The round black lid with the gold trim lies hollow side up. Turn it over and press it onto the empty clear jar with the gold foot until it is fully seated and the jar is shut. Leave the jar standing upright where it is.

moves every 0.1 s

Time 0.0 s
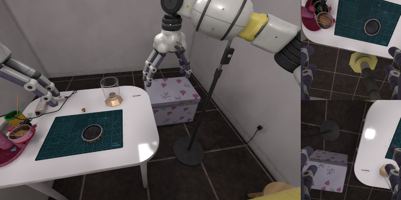C542 R524594406500600500407500464202t529383735i529616735m471616735r471384735e625538351 L386575330500600500593500536202t529617735i529383734m471383734r471617734e328473229

Rt500501500i500499500m500499500r500501500 Lt500499500i500501500m500501500r500499500
R497501499t500512500i500488500m500488500r500512500 L495501503503501498500t500488500i500512500m500512500r500488500
R491502497 L486504508507501494500r500488500
R480504492500499500500t500510500i500489500m500489500r500511500 L479506510510502491500t500489500i500511500m500511500r500489500
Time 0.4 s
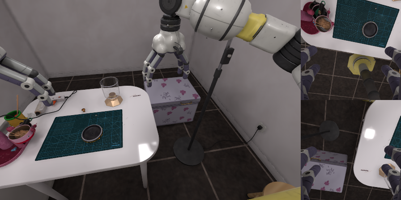C542 R522595406500600500407500464187t529393735i529606735m471606735r471394735e623538352 L384576332503600504594496535188t529607735i529393735m471393735r471607735e323477226

R469506488500497500500t500506499i500490499m500490499r500510499 L476506511513502490500t500494500i500511500m500511500r500489500
R462509485500495499500t500505500i500489500m500489500r500511500 L477505511514502489500t500495500i500511500m500511500r500489500
R458510483500492499500t500506500i500489500m500489500r500511500 L477505511515502488500t500495500i500511500m500511500r500489500
R454510482500490500500t500507500i500489500m500489500r500512500 L475506512515502488500t500493500i500511500m500511500r500489500
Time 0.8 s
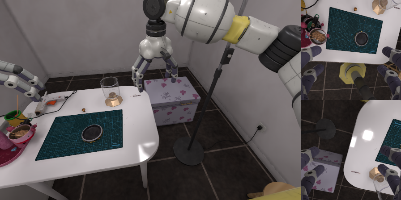C542 R505599399501600500410501456165t529402735i529592735m471592735r471407735e613539354 L374578338521595524592472527166t529599735i529407735m471407735r471593735e308495213

R454510482500489501500t500508500i500489500m500489500r500511500 L476505512515502488500t500492500i500511500m500511500r500489500
R455510483500489501500t500508500i500496500m500496500r500504500 L477505512515502489500t500492500i500504500m500504500r500496500
R455510483500489501500t500509500i500496500m500496500r500504500 L477506512516502489500t500492500i500504500m500504500r500496500
R455511482500488501500t500509500 L477506513516502488500t500492500i500503500m500503500r500497500
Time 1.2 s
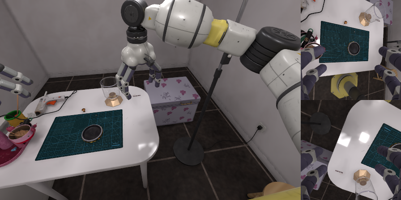C542 R486603392500600500419500442146t529413735i529585735m471585735r471415735e598540356 L365580344538582542587452516148t529588735i529415735m471415735r471585735e295520200

R455511482500488501500t500500501i500492500m500492500r500508500 L477505513515501488500t500500501i500507500m500507500r500493500
R455510482500489501500t500510501i500477500m500477500r500523500 L478504513515501488500t500490501i500523500m500523500r500477500
R455510482500489501500t500503500i500494500m500494500r500506500 L479503513516501488500t500499500i500503500m500503500r500497500
R455511482501489501500t500503499i500506500m500506500r500494500 L480504513516500488500t500485499i500514500m500514500r500486500
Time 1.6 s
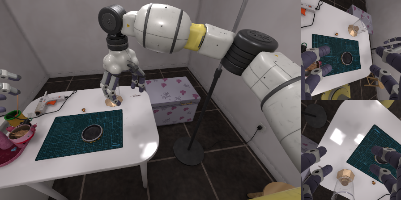C542 R467607384501600499430500428125t529420735i529571735m471571735r471429735e581542356 L356580351552564557577436501128t529582736i529428735m471428735r471572735e289545190

R454513482501488501500t500497499 L481504513516499488500t500502499i500487500m500487500r500512500
R455514482501489501500 L482503513516499488500
R456515483500489501500 L483502513515499488500
R456518483500488501500 L484502514516498488500r500505499
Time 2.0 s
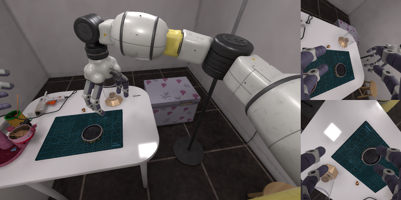C542 R450612377501600499442500419139t529417735i529582735m471582735r471418735e563544354 L350581356560544567567427488139t529582735i529418735m471418735r471581735e289562184

R458520484501489501500 L485501514516496488500
R459522484501489502500 L488501514515495488500e503528490
R460524484501489502500 L489500514514494489500e503525492
R463528486501490502500 L491500514513493489500e504531494
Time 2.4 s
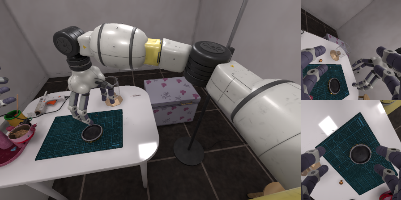C542 R430623370501600499458499409139t529417735i529582735m471582735r471418735e546548350 L344579363561516578554420474140t529583735i529417735m471417735r471582734e290572181

R464533487502491502500 L493498514513491489500e507544495
R469536488502494501500 L496497514512489489500e510552496
R474539490501497501500 L499496514512488490500e513557498
R480541493501499502500 L502496514511489490500
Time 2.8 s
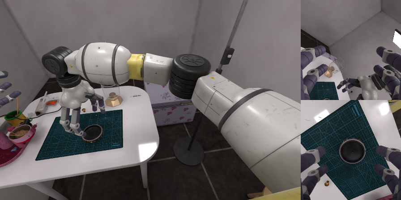C542 R418637365502600499466499406139t529417735i529582735m471582735r471418735e533557344 L342577369551496586547418468140t529583735i529417735m471417735r471582734e293592180

R488539496 L503494514510490491500
R494532498 L507492513509492493500
R498523500 L508490514507495495500
R500513501 L507492511504498497500
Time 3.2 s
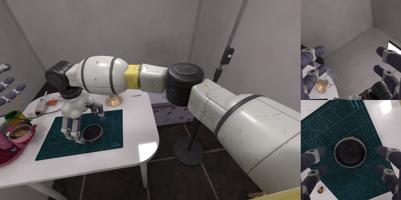C542 R415650364501600499466500406139t529417735i529582735m471582735r471418735e530564343 L344574375541481589543417463140t529583735i529417735m471417735r471582734e299611185

R501505501
hold
hold
hold
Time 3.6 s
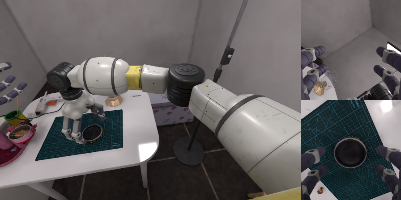C542 R415652364500600500466500406139t529417735i529582735m471582735r471418735e531565343 L345573376540479589542417462140t529583735i529417735m471417735r471582734e300613186

hold
R500504500t500510500i500494500m500494500r500506500
R500510500i500490500m500490500r500509500
R500518501t500507500i500496500m500496500r500504500
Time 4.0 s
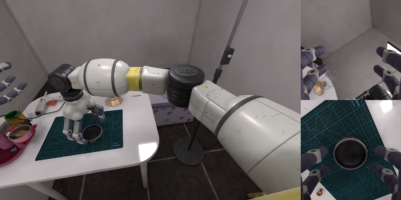C542 R415654364500600500466500406127t529425735i529578735m471578735r471422735e531566343 L345573376540479589542417462140t529583735i529417735m471417735r471582734e300613186

R500523501t500500499i500496500m500496500r500505500
R500522501t500498500i500497500m500497500
R500519500t500499500i500497500m500497500
R500512500t500498501i500500499m500500499r500500499
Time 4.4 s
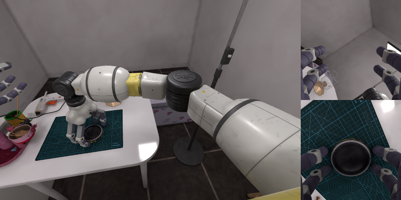C542 R415663364500600499466500406123t529425734i529573735m471573735r471426735e530570343 L345573376540479589542417462140t529583735i529417735m471417735r471582734e300613186

R500508500t500503500i500495500m500495500r500505500
Rt500507500i500490500m500490500r500511500
Rt500511500i500484500m500484500r500516500
Ri500487500m500488500
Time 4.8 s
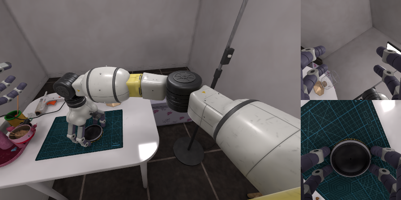C542 R414664364500600500466500406107t529432735i529565734m471565735r471434734e530571343 L345573376540479589542417462140t529583735i529417735m471417735r471582734e300613186

R501504500t500510499i500486499m500487499r500515499
Ri500488499m500488499
Rr500514499
R501500501i500488499
R501493501
R501480500500499500500 L502500500500500499500
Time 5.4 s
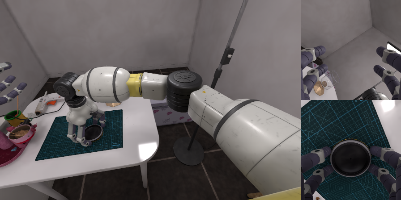C542 R415664364500600500466500406105t529434734i529564734m471564735r471436734e531571343 L345573376540479589542417462140t529583735i529417735m471417735r471582734e300613186

R501465500500499502500 L506500499498502498500
R504459501499500507500 L513500499495505497500
R507460503497500513500 L520501500492508497500
R510463504496500517500 L527502500490510496500
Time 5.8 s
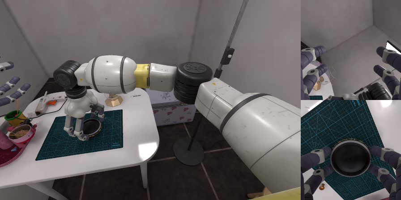C542 R416648365490600500467496406105t529434734i529565734m471564735r471436734e541564348 L350573376545483588536413465140t529583735i529417735m471417735r471582734e297607187

R510467504495500519500 L530502500488511494500
R510470503494500520500 L530503499488512494500
R511472504494500520500 L530503500488512494500e491473516
R512473505494499520500 L530503500488512494500e495486518
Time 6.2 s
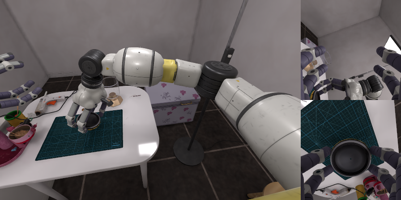C542 R418636366467594496469485406105t529434734i529564734m471564735r471436734e566568356 L362575376556491582524406474140t529583735i529417735m471417735r471582734e292593192

R512474505494499519500 L530503499488512495500e498496520
R513474506495500520500 L530504500487513495500e500502524
R514474505495500520500 L531504500487513495500
R515475505495499520500 L531504501488513494500
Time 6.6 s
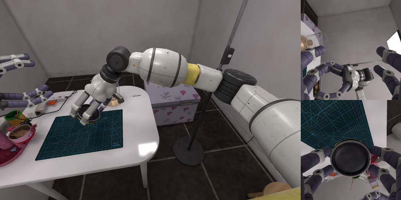C542 R423622368440579490476471408105t529434734i529564734m471564735r471436734e588578357 L377577375571501571510401491140t529583735i529417735m471417735r471582734e292593201

R515476506495499520500 L532503500488512494500
R515477507495500521500 L531504500488512494500
R516477507495500521500 L532503501489513494500
R517477507495499521500 L532504501488513494500
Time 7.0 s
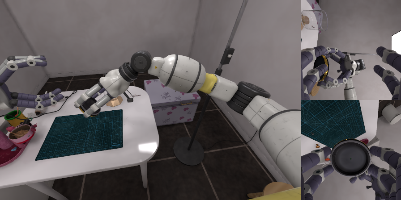C542 R428611370421559486486460409105t530434734i529564734m471564735r471436734e605592354 L391578374582505557500400508140t529583735i529417735m471417735r471582734e294596214

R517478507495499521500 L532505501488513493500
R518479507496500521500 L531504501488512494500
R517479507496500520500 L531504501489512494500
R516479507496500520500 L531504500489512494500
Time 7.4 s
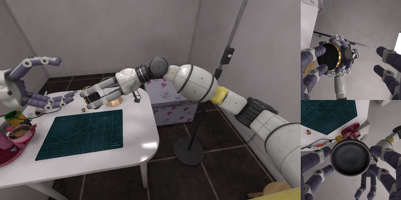C542 R435600372408534483499454411105t530434734i529564734m471564735r471436734e617608346 L404580374591505541494404526140t529583735i529417735m471417735r471582734e298601228

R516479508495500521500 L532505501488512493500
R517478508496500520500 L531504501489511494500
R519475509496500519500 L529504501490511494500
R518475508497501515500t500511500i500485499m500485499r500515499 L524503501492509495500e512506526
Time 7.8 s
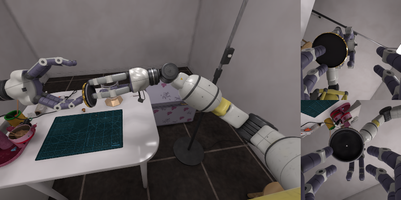C542 R442588375402508482512451414089t529440734i529555733m471555734r471446733e620625337 L418582373597502524491410543140t529583735i529417735m471417735r471582734e304606242

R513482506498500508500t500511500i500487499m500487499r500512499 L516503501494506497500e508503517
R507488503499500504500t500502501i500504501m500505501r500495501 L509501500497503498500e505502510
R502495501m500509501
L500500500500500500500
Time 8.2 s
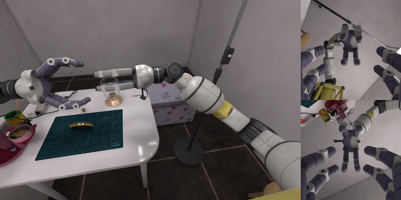C542 R446582377402500482515450415081t530445735i529552734m471553734r471448734e621628335 L423582373598500518491413549141t529583735i529417735m471417735r471582734e307607247

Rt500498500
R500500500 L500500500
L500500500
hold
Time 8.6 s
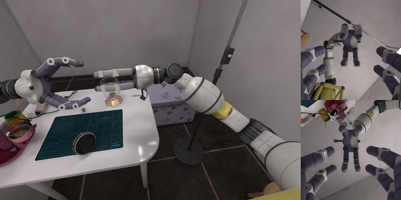C542 R446582377402500482515450415087t530443735i529556734m471556734r471444734e621629335 L422582373598500518491413549141t529583735i529417735m471417735r471582734e307607247

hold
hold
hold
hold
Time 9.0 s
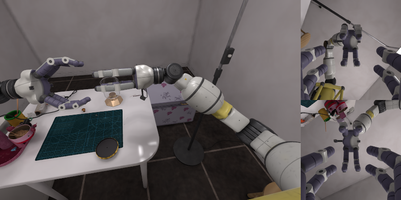C542 R446582377402500482515450415087t530443735i529556734m471556734r471444734e621629335 L422582373598500518491413549141t529583735i529417735m471417735r471582734e307607247

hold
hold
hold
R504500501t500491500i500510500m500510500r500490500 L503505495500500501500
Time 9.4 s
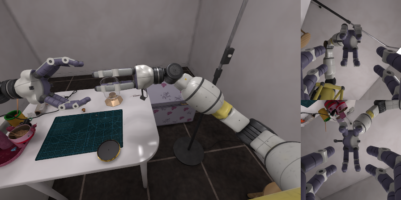C542 R446582377402500482515450415087t530443735i529556734m471556734r471444734e621629335 L422582373598500518491413549141t529583735i529417735m471417735r471582734e307607247

R508500501t500479500i500522500m500522500r500478500 L506510490499500502500
R515500502t500475500i500525500m500525500r500475500 L510515484498500507500
R520500504r500482500 L512518481498500513500
R529500506 L513517481497500517500
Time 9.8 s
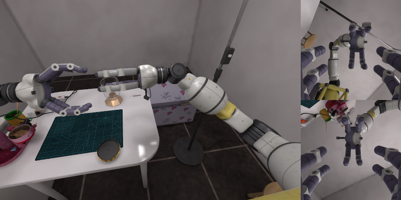C542 R452583378401500483515450415135t530419735i529580735m471580735r471420734e625629333 L426589367598509518499414551141t529583735i529417735m471417735r471583734e304603243

R533499505i500503500 L512516482497500519500
R536500507 L510516484496501520500
R537500507 L510516484496501520500
R537501508 L510515485497501520500
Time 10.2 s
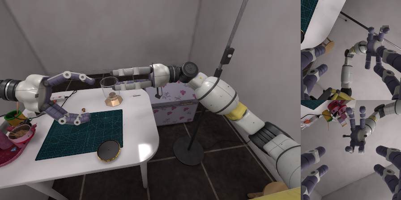C542 R467582381401500483515450415140t530417735i529582735m471582734r471418734e636629329 L431597360592536517522420555141t529583735i529417735m471417735r471583734e300592243

R537500507 L511516485497501520500
R536500506 L511516486496500520500
R536500507e518500490 L512518485496500520500
R530500505e513501492 L511517486497501520500
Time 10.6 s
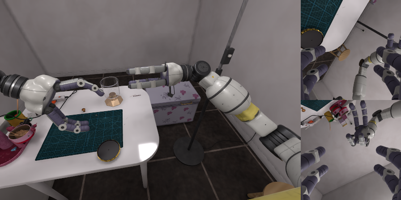C542 R482582383401500483515450415140t530417735i529582735m471582734r471418734e645628324 L435605353578561515542432559141t529583735i529417735m471417735r471583734e300582249

R523500505 L510519487497501520500
R516500504 L511519488496501519500
R510500502 L512519487496501519500
R505500501 L511520488496501520500e518481536
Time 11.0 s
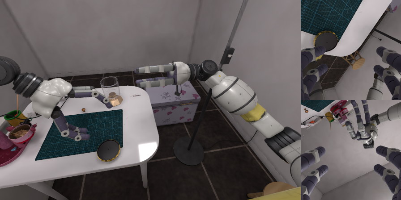C542 R490582385402500483515450415140t530417735i529582735m471582734r471418734e649628322 L438613348561578511557446562141t529583735i529417735m471417735r471583734e305575261

L511521488496501520500e522479539
R500500500 L510521489497501520500
L510522489497501520500
L511522490497500520500
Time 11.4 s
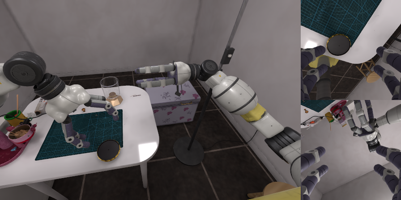C542 R490582385402500482516450415140t530417735i529582735m471582734r471418734e649628322 L441625343534594506571470564141t529583735i529417735m471417735r471583734e315568276

L510523491496500520500
L510527491496501519500
L510532492496501518500
L509538492498501513500
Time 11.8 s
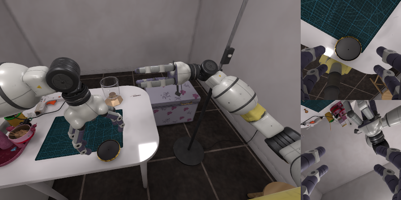C542 R490582385402500482516450415140t530417735i529582735m471582734r471418734e649628322 L444637339507600501576494565141t529583735i529417735m471417735r471583734e330565293

L506540493499501507500
L502533495
L501523497500500500500
L501511499
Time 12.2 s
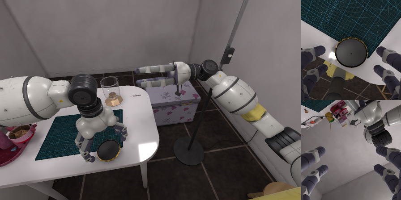C542 R490582385402500482515450415140t530417735i529582735m471582734r471418734e649628322 L445650337500600500576500565141t529583735i529417735m471417735r471583734e335570297

hold
hold
hold
L500506500t500492500i500505500m500505500r500494501
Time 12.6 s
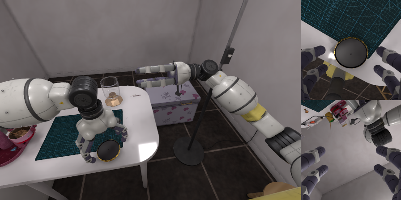C542 R490582385402500482515450415140t530417735i529582735m471582734r471418734e649628322 L445651337500600500576500565141t529583735i529417735m471417735r471583734e334571297

L500512500i500511500m500510500e501503500
L500520500r500495500e500508499
L500523501t500499500i500504500m500504500r500496500e501511499
L500522499t500501500i500502500m500502500r500496500e501511499
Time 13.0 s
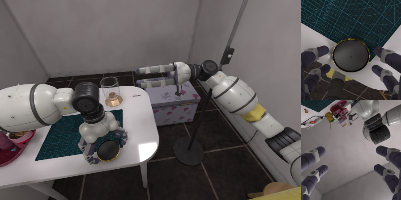C542 R490583385402500482515450415140t530417735i529582735m471582734r471418734e649628322 L445659337500600499576500565124t529576735i529426735m471426735r471577735e335574297

L500514500t500500499r500496500
L500506499t500498500
Lt500499500i500502500m500502500
L500500500t500495501i500509500m500509500r500492500
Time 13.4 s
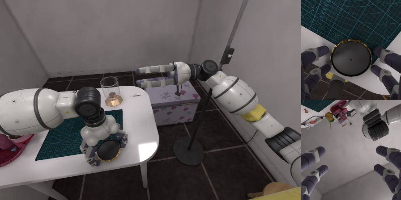C542 R490582385402500482515450415140t530417735i529582735m471582734r471418734e649628322 L445663337500600500576500565123t529575734i529427735m471426735r471573735e335576296

Lt500498500i500503500m500503500r500497500
Lt500493500i500508500m500508500r500491500
Lt500491500i500508500m500508500r500492500
Lt500489500i500511500m500511500r500488500
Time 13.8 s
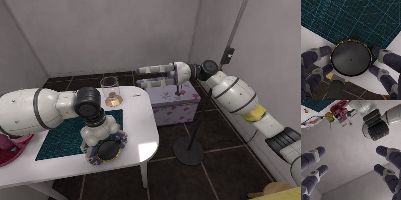C542 R490583385402500482515450415140t530417735i529582735m471582734r471418734e649628322 L446663337500600500576500565108t529568735i529435735m471435735r471566735e335576296

Lt500489500i500500499m500500499r500500499
Lt500497499i500507499m500506499r500493499
Lt500493499i500515498m500514498r500486498
Lt500491498i500523497m500522497r500481498
L500499500i500520498m500520498
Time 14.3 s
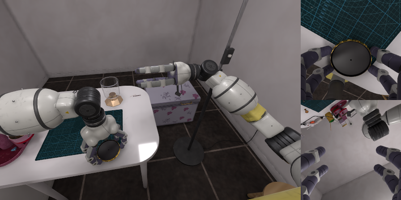C542 R490583385402500482515450415140t530417735i529582735m471582734r471418734e649628322 L446663337500600500576500565102t530565735i529437734m471437734r471564734e335576296

L500493500t500489499m500518498
L500484501i500518498
L500472504
L499463508
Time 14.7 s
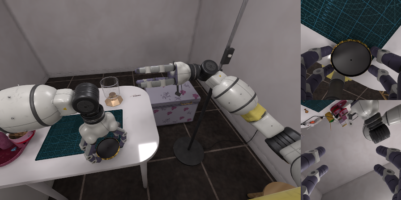C542 R490582385402500482515450415140t530417735i529582735m471582734r471418734e649628322 L446656337500600500576500565102t530565734i529437734m471437734r471564734e334573297

L498458516
L497457525
L495459534
L495465540e511478510
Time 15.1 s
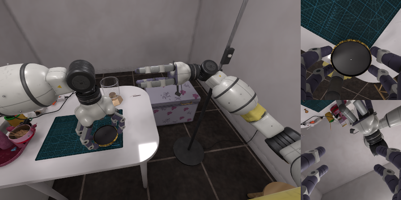C542 R490583385402500482515450415140t530417735i529582735m471582734r471418734e649628322 L444638347500600500576500565102t530565734i529437734m471437734r471564734e336564299

L494469544
L494472546
L494472547
L493471547
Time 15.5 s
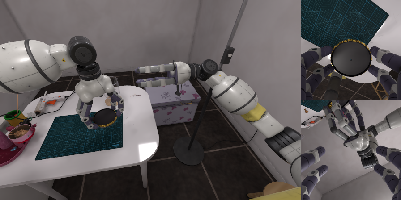C542 R490582385402500482515450415140t530417735i529582735m471582734r471418734e649628322 L442626366501600498576501564102t530565734i529437734m471437734r471564734e343557304

L493471546
L493473546
L494476547
L494478549
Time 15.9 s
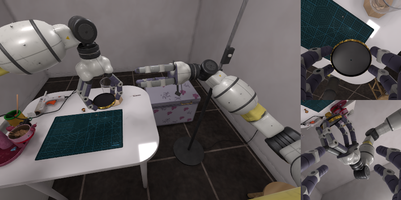C542 R490582385402500482515450415140t530417735i529582735m471582734r471418734e649628322 L439614385501600497577501564102t530565734i529437734m471437734r471564734e352551309

L493481552
L493484552
L493489553
L493493554
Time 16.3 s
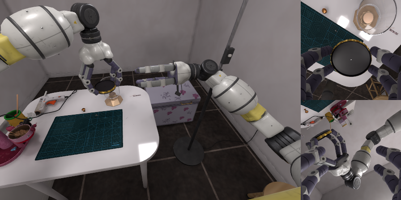C542 R490582385402500482516450415140t530417735i529582735m471582734r471418734e649628322 L436607404501600497577501564102t530565734i529437734m471437734r471564734e367546316

L492497553
L493500552
L494503546
L495505540
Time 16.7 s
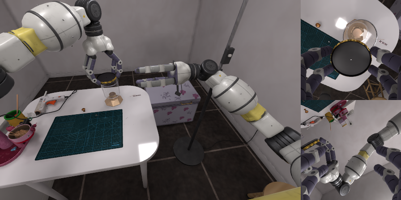C542 R490582385402500482516450415140t530417735i529582735m471582734r471418734e649628322 L433606427503600496577501564102t530565734i529437734m471437734r471564734e389543322

L495504534
L496503528
L498502520
L499501511
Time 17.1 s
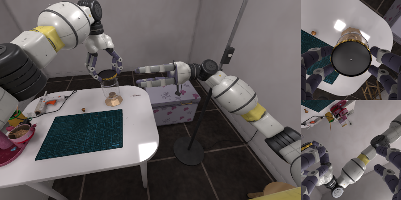C542 R490582385402500482516450415140t530417735i529582735m471582734r471418734e649628322 L431607438503600498576499565102t530565734i529437734m471437734r471564734e411542325

hold
hold
hold
L501501501501500501500
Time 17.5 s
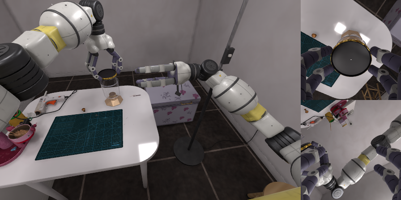C542 R490582385402500482515450415140t530417735i529582735m471582734r471418734e649628322 L431607439500600500576500565102t530565734i529437734m471437734r471564734e411542325

hold
L500504501
L500508501
L500515501
